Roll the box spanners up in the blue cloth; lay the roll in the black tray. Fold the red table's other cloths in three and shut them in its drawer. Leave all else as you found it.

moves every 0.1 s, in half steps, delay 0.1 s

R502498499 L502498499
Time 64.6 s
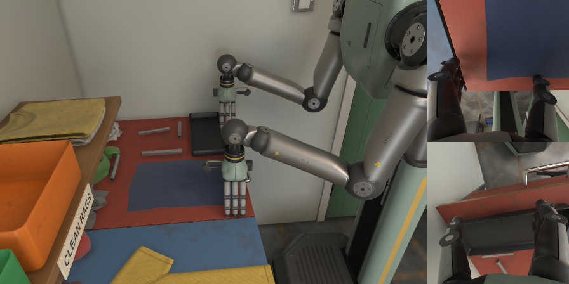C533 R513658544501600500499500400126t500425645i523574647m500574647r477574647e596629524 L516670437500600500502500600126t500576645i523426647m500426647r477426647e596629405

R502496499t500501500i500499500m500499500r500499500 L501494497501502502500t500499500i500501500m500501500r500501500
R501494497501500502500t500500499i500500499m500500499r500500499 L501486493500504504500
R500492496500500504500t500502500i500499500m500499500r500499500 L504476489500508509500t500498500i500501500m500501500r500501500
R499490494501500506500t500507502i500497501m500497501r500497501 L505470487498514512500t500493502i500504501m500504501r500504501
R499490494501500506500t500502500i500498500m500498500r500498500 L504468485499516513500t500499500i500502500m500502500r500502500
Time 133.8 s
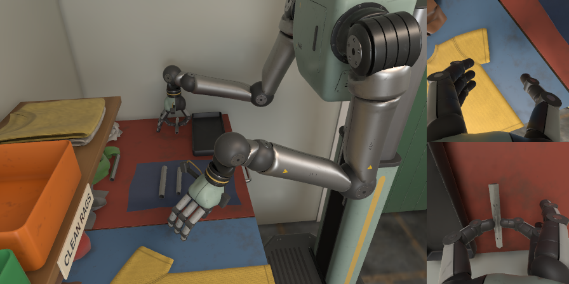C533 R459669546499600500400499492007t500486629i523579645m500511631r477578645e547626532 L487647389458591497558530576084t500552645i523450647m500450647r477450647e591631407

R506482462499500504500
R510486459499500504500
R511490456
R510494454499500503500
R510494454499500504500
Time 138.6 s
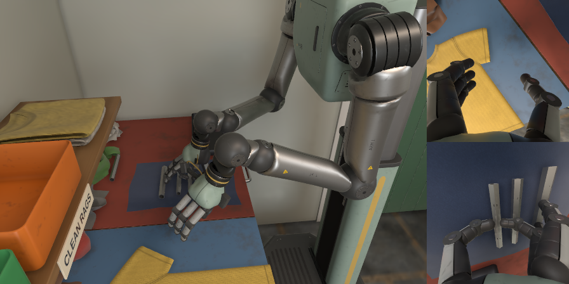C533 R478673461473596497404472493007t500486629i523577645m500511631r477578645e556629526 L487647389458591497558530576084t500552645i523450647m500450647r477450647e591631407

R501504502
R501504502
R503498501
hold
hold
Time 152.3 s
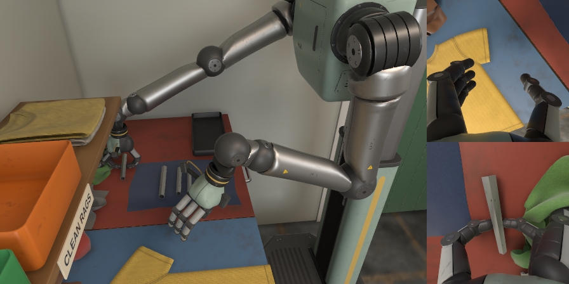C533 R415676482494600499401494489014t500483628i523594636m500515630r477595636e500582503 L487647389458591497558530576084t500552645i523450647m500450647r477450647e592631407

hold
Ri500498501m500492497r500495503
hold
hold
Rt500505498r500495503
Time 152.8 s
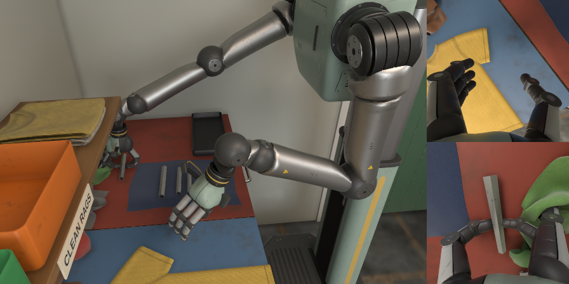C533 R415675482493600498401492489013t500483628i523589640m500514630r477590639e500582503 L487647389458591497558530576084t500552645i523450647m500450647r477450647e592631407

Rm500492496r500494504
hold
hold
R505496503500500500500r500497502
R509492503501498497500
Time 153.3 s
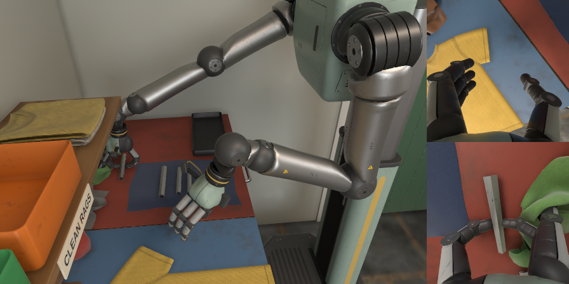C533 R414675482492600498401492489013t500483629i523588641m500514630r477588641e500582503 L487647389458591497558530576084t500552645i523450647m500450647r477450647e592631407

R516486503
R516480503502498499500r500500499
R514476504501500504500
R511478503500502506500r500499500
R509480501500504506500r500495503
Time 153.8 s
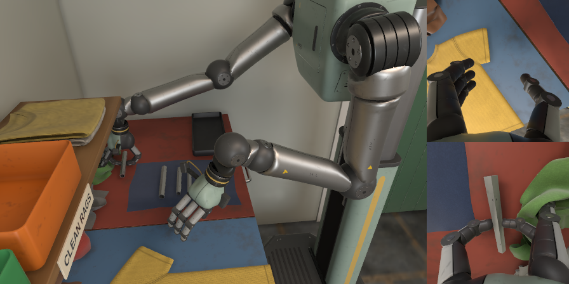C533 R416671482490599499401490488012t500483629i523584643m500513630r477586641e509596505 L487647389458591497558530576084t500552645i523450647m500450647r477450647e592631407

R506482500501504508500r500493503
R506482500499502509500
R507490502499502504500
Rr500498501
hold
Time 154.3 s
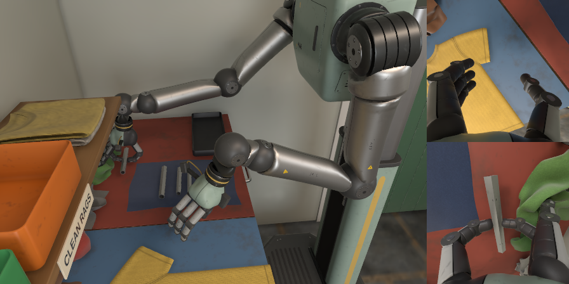C533 R417668482485599499402485491012t500483629i523584643m500513630r477579644e513602506 L487647389458591497558530576084t500552645i523450647m500450647r477450647e592631407

hold
R502496499
hold
R502496499
R502496499
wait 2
R503492501499500504500
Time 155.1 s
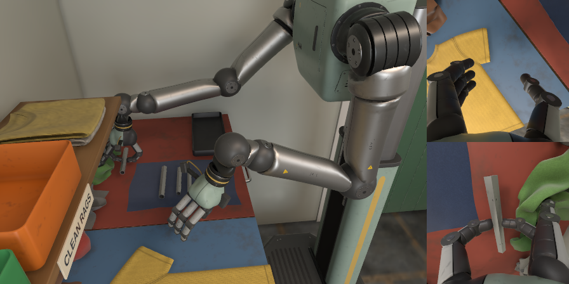C533 R417668482485599499402485491012t500483629i523584643m500513630r477578645e513602505 L487647389458591497558530576084t500552645i523450647m500450647r477450647e592631407

R504484501499500509500
R506480500498500513500
R506478500497500518500
R509478501499500522500
R513476500499500522500
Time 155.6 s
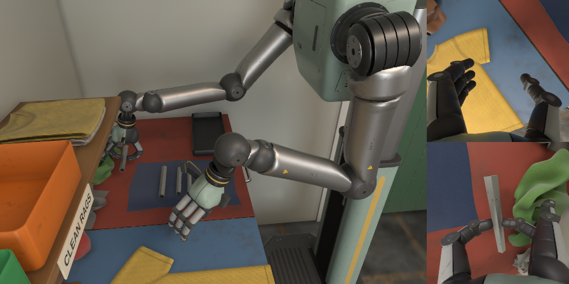C533 R417665481476597498403476491012t500483629i523584643m500513630r477578645e519608507 L487647389458591497558530576084t500552645i523450647m500450647r477450647e592631407

R522480497497500516500
R530482494497502509500
R540488493
R546492491499504498500
R552494491501504496500
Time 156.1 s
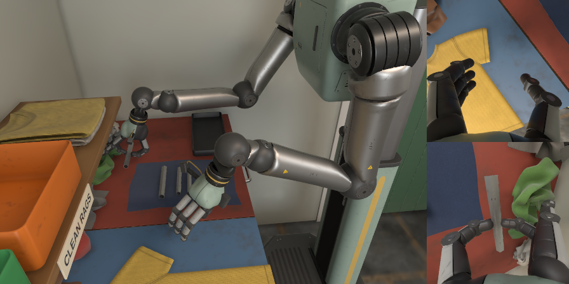C533 R423660480464593496407463492011t500483629i523584643m500513630r477578645e530617511 L487647389458591497558530576084t500552645i523450647m500450647r477450647e592631407

R553494489501504496500
R555496488498504494500
R556496490498504494500
R555498488501504496500
R553500487501502496500
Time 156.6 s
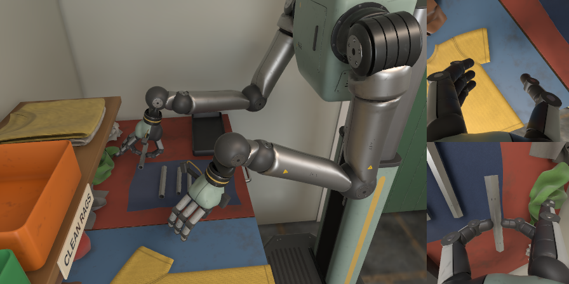C533 R439659477468595497405467497011t500483629i523584643m500513630r477578645e539622516 L487647389458591497558530576084t500552645i523450647m500450647r477450647e591631407

R553502487
R552504485499500498500
R553504482499500498500
R553506482
R553506482499500498500
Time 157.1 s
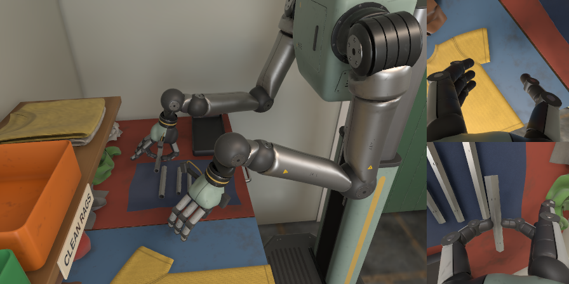C533 R452660473469595498405469497011t500483629i523584643m500513630r477578645e545625519 L487647389458591497558530576084t500552645i523450647m500450647r477450647e591631407

R552506485
R551506483501500497500
R553508482
R551506483499500498500
R553506482
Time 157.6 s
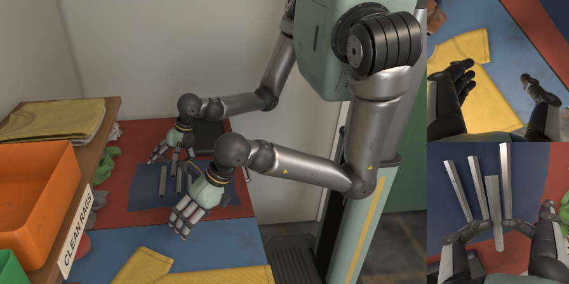C533 R466662468471596498404470498011t500483629i523584643m500513630r477578645e550627525 L487647389458591497558530576084t500552645i523450647m500450647r477450647e591631407

R553506482499500498500
R551508483
R547512484499500498500
R546516485
R538520487501500497500
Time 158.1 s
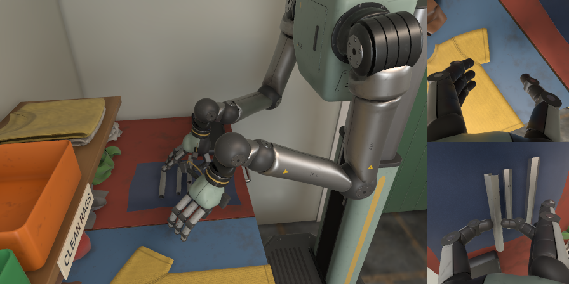C533 R479665464472596498404472498011t500483629i523584643m500513630r477578645e554628530 L487647389458591497558530576084t500552645i523450647m500450647r477450647e591631407

R530522490501500496500
R521524493
R517522494
R510512499
hold
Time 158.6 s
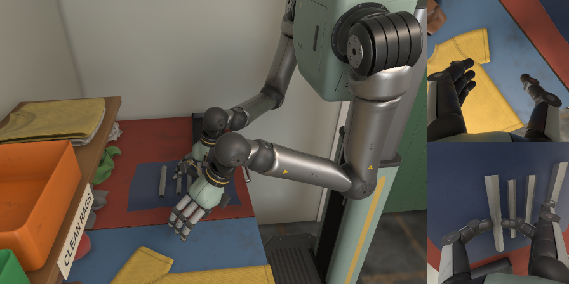C533 R487671461474596498404474498011t500483629i523584643m500513630r477578645e557629531 L487647389458591497558530576084t500552645i523450647m500450647r477450647e591631407

R503498501
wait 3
R501498502
R501500502
hold
hold
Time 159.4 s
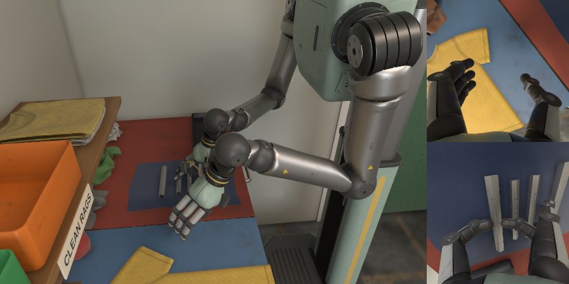C533 R487672461474597498403474498011t500483629i523584643m500513630r477578645e557629531 L487647389458591497558530576084t500552645i523450647m500450647r477450647e591631407

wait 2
R503502501
R502504499
R502504499
R500504500
R501506502
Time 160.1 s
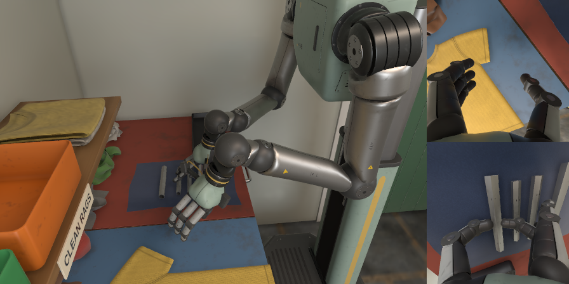C533 R487674461474597498403474498011t500483629i523584643m500513630r477578645e558629531 L487647389458591497558530576084t500552645i523450647m500450647r477450647e591631407

R503504501
R503498501
hold
hold
hold
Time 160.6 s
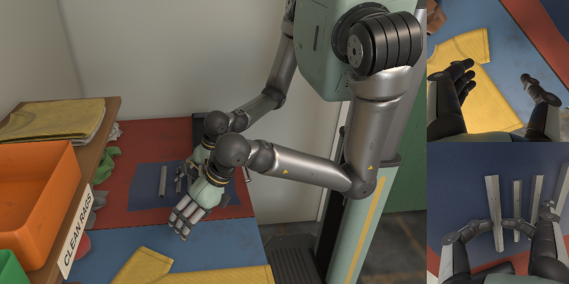C533 R487674461474596498404474498011t500484629i523584643m500513630r477578645e558629531 L487647389458591497558530576084t500552645i523450647m500450647r477450647e591631407

hold
hold
hold
Rt500503498i500503498m500496498
Rt500501500i500501500m500499500r500499500
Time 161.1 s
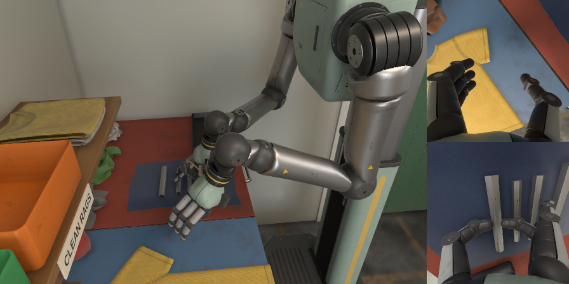C533 R487674461474596498404474498011t500484629i523584643m500513630r477578645e558629531 L487647389458591497558530576084t500552645i523450647m500450647r477450647e591631407

Rt500499500m500501500r500501500
Rr500501500
Rt500498500m500501500r500500501
Rt500498500i500499501m500502500r500499500
Rt500498500i500503498m500502500r500503498
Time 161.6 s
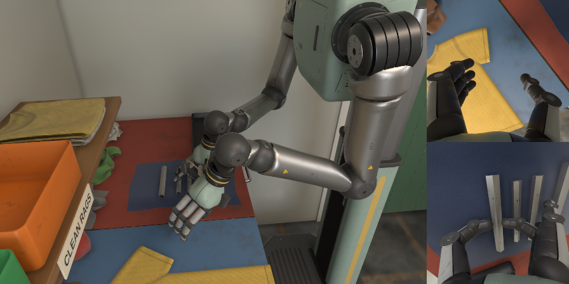C533 R487674461474596498404474498014t500482629i523585643m500514630r477579645e558629531 L487647389458591497558530576084t500552645i523450647m500450647r477450647e591631407

Rt500499500r500502499
Rt500498500m500503500r500504498
Rt500497500i500510493m500504500r500512493
Ri500509494r500514492
Ri500514490r500513491
Rt500499500i500510493r500511492
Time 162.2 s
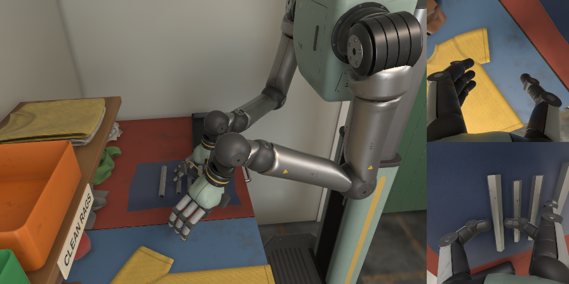C533 R487674461474597498404474498021t500480629i523588641m500518630r477590639e558629531 L487647389458591497558530576084t500552645i523450647m500450647r477450647e591631407

Ri500506495r500508494
Ri500505496
Ri500506495r500502498
Rr500502498
Ri500503497
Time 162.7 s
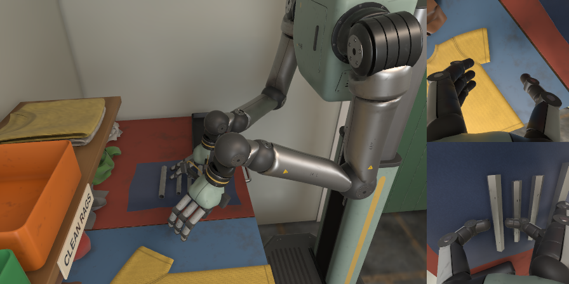C533 R487674461474597498404474498023t500479628i523600632m500519630r477601631e558629531 L487647389458591497558530576084t500552645i523450647m500450647r477450647e591631407

hold
R503494501m500501500r500503497
R503484501i500503497
R500476500t500498500m500502500
R498472501
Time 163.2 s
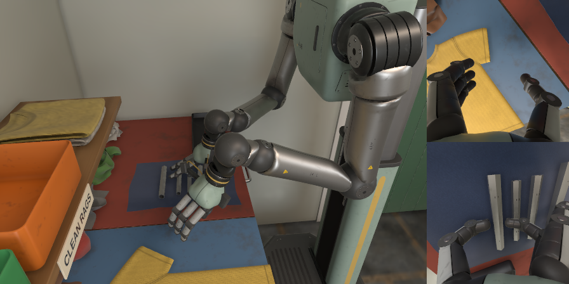C533 R487673461474596498404474498024t500478629i523600632m500520630r477600631e558629531 L487647389458591497558530576084t500552645i523450647m500450647r477450647e591631407

R494472502t500497500m500503500
R490474501501498497500
R485478501t500497500m500503500
R481482500500496500500t500496500m500503500
R479482501500496500500t500498500
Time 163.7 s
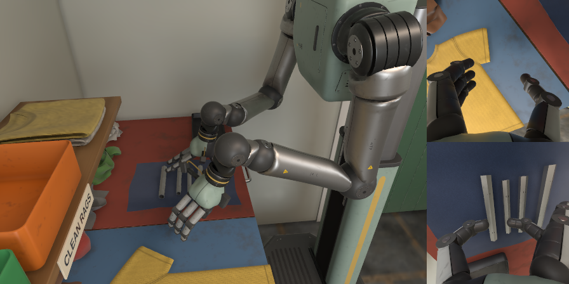C533 R485666461475597498403475497029t500476628i523600631m500523630r477600631e554628530 L487647389458591497558530576084t500552645i523450647m500450647r477450647e591631407

R482484502t500496501m500504500
R482484502502498499500t500498501m500502500
R484486501t500495500m500504500
R485486501502498499500t500498500m500501500
R488490502t500496500m500503500
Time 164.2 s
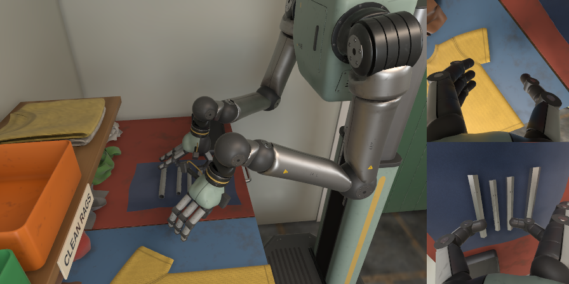C533 R479662461475597498403475494037t500472629i523601631m500527631r477600631e551627527 L487647389458591497558530576084t500552645i523450647m500450647r477450647e591631407

R492492501
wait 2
Rm500501500
hold
Rt500499502i500502498m500502502r500502498
Rt500491509i500496503m500510509r500496503
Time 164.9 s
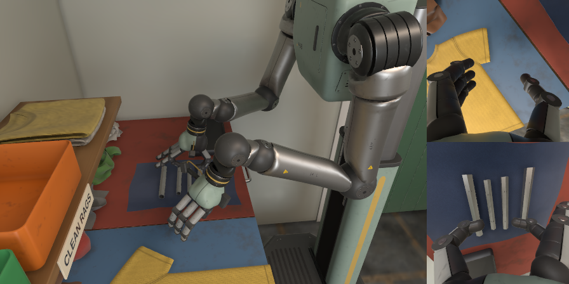C533 R477661461476597499403476493045t500468629i523601631m500530631r477600631e550627525 L487647389458591497558530576084t500552645i523450647m500450647r477450647e591631407

Rt500478516i500490508m500525516r500490508
Rt500465515i500483511m500536514r500483511
Rt500466509i500480511m500532507r500480511
Rt500478502r500484507
Rt500488498i500491503m500508499
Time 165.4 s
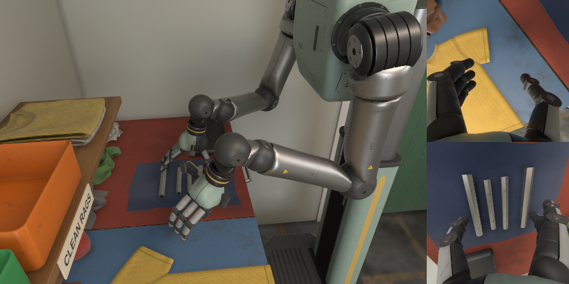C533 R477661461476597499403476493120t500432647i523580644m500570647r477580645e550627525 L487647389458591497558530576084t500552645i523450647m500450647r477450647e591631407

Ri500496501
Rt500497499
R500500500
R497504499499500498500
R495508497
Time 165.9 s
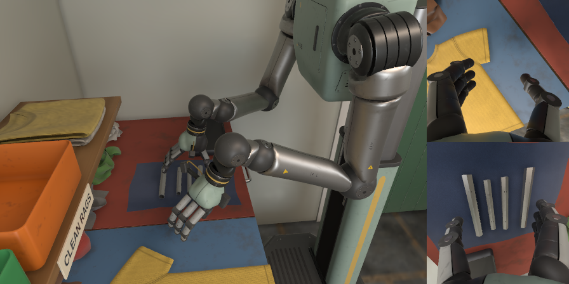C533 R477661461476597499403476493126t500424645i523574646m500574647r477574646e550627525 L487647389458591497558530576084t500552645i523450647m500450647r477450647e591631407

R496512499499500498500
R497512499499500496500
R497512499
R497514499499500498500
R500512500
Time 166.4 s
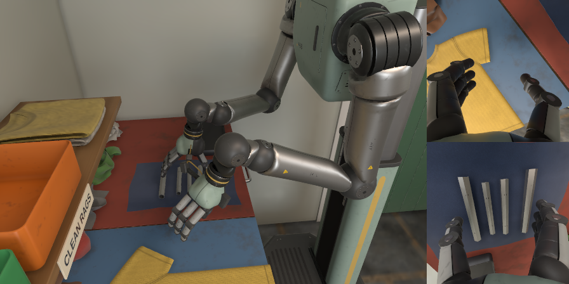C533 R475664460479598498403479493126t500424645i523574646m500574647r477574646e551627522 L487647389458591497558530576084t500552645i523450647m500450647r477450647e591631407

R503508501
R501504502
hold
R502498499500500500500
hold
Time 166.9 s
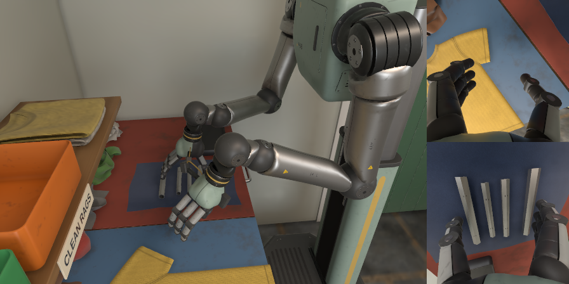C533 R475666460479598498402479493126t500424645i523574646m500574647r477574646e552628521 L487647389458591497558530576084t500552645i523450647m500450647r477450647e591631407

R500498500
R498498501
R496500501501500497500
R496500501
R494500500
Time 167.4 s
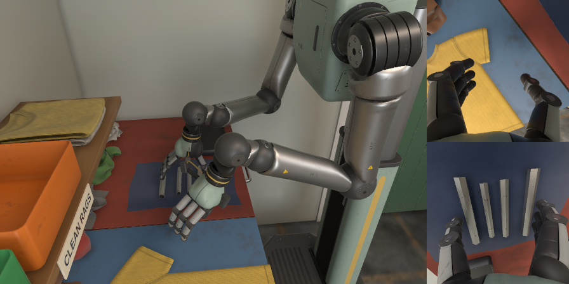C533 R474666460480598498402480493126t500424645i523574646m500574647r477574646e551627520 L487647389458591497558530576084t500552645i523450647m500450647r477450647e591631407

R492500501499500498500
R492500501501500497500
R494500500501500497500
R494502500
R492502501499500498500
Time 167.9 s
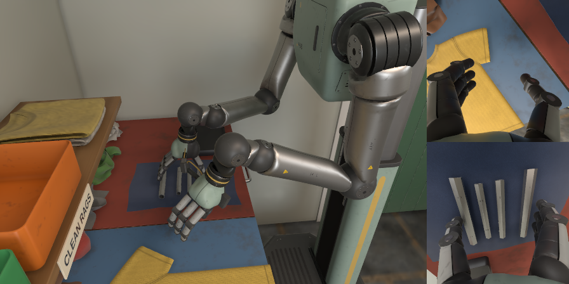C533 R472667460482598499402482493126t500424645i523574646m500574647r477574646e549627518 L487647389458591497558530576084t500552645i523450647m500450647r477450647e591631407

R492502501501500496500
R492502501501500496500
R491502499501500496500
R492502501501500496500
R492502501501500496500
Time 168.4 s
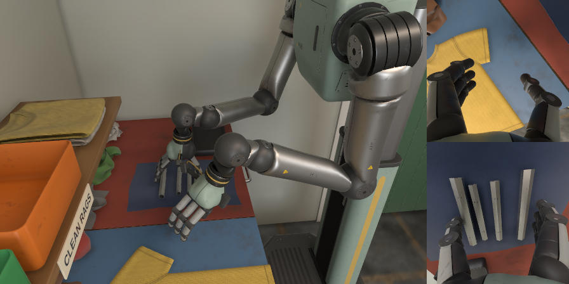C533 R469668460487599500401487493126t500424645i523574646m500574647r477574646e547626514 L487647389458591497558530576084t500552645i523450647m500450647r477450647e591631407

R494502500501500496500
R494504500500500494500
R494506502499500492500
R494504502499500492500t500501501
R494502500501500491500
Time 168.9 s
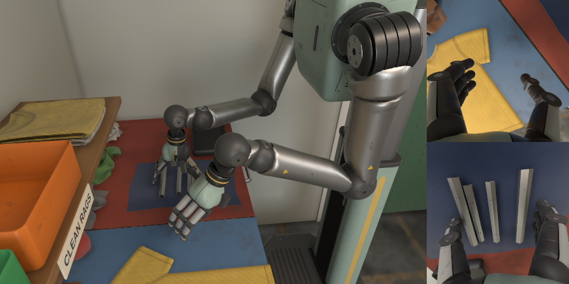C533 R467669460493600500401493493126t500424645i523574646m500574647r477574646e545624510 L487647389458591497558530576084t500552645i523450647m500450647r477450647e591631407

R496502499502500493500
R498504501501500496500
R501502502499500496500
Rt500502500
hold
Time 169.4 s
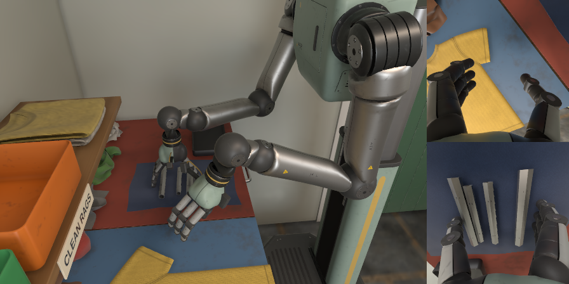C533 R466670460499600500400499492126t500424645i523574646m500574647r477574646e543623507 L487647389458591497558530576084t500552645i523450647m500450647r477450647e591631407

Rt500501500
hold
Ri500499500r500499500
R498498501t500504502i500497501m500498501r500497501
Rt500505502m500497501r500497501
R496498501t500506502r500497501
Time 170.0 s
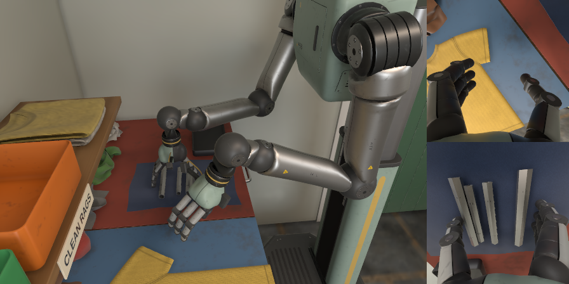C533 R466670460499600500400499492126t500426646i523573647m500573647r477573647e543623507 L487647389458591497558530576084t500552645i523450647m500450647r477450647e591631407

Rt500504501
R496500501t500503501i500499501
R498500501501500502500m500499500
R498498501i500499500
R499500503
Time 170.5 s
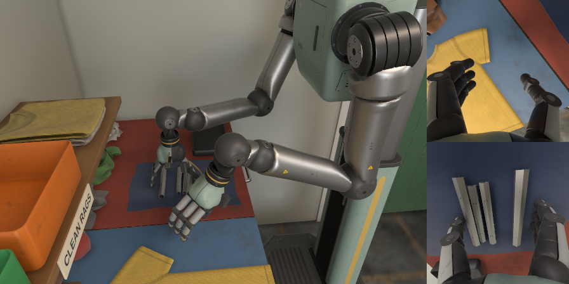C533 R465670459499600500400499492123t500429647i523571648m500570648r477570647e542622506 L487647389458591497558530576084t500552645i523450647m500450647r477450647e591631407

R496500501t500502500i500499500
hold
R498498501
R498498501r500499500
R496498501t500502500m500499500
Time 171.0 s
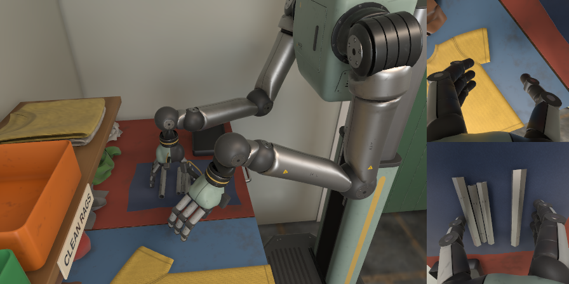C533 R464670459498600500400498492122t500430647i523570648m500570648r477570647e541622506 L487647389458591497558530576084t500552645i523450647m500450647r477450647e591631407

Ri500499500r500499500
R498498501r500499500
R496498501
R496498501t500502501i500499500m500499500r500499500
R498498501
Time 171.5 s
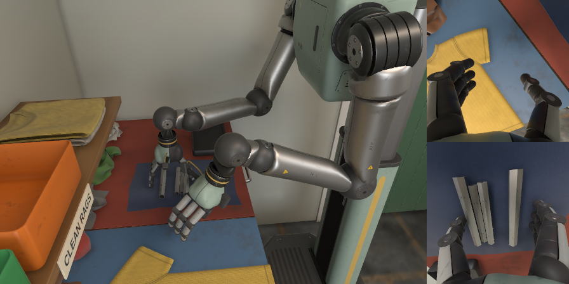C533 R463670460498600500400498492120t500431646i523569648m500569648r477568648e540622506 L487647389458591497558530576084t500552645i523450647m500450647r477450647e591631407

R498498501r500499500
R498498501t500502500
R498500501
R496500501
Rt500502500
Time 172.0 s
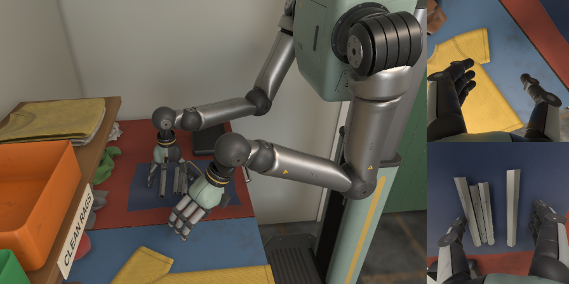C533 R462670459498600500400498492118t500432647i523568648m500568648r477567648e540621505 L487647389458591497558530576084t500552645i523450647m500450647r477450647e591631407

R498498501i500499500m500499500
R498498501r500499500
R498498501
R498500501t500502501
R496500501t500502501
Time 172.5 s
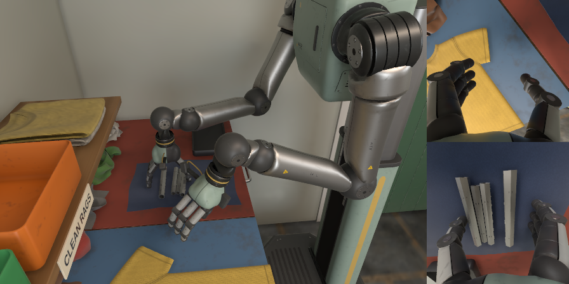C533 R461670459498600500400498492116t500433646i523567648m500567648r477566648e539621504 L487647389458591497558530576084t500552645i523450647m500450647r477450647e591631407

Ri500499500m500499500
R498498501t500502500i500499499
R496498501t500502500
hold
R498500501t500502500r500499500
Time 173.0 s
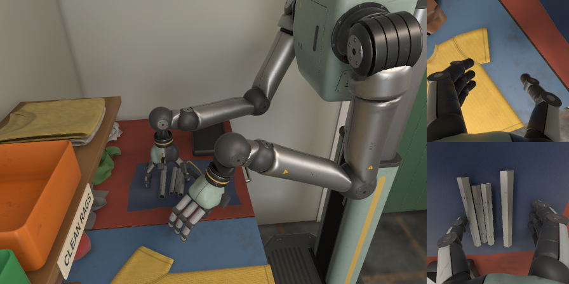C533 R460670459498600500400499492114t500434647i523565647m500566648r477566648e538620504 L487647389458591497558530576084t500552645i523450647m500450647r477450647e591631407

R498500501t500503500i500499500m500499500r500498500
R499498503
Rt500503500
Ri500499500m500499499
Rt500502500i500499500r500499499
